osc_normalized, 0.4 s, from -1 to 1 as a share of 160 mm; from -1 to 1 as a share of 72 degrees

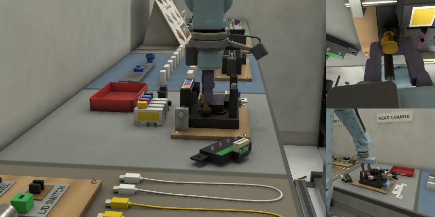R 443 96 924, 0 0 -100, 16 -99 0, 27. Base. Camera 406 961 1141, 13 -95 -27, -99 -14 -1

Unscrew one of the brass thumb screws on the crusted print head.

[0.060, -0.006, 0.001, 0.000, 0.000, -0.619, 0.25, 0.000, 0.000, 0.000]
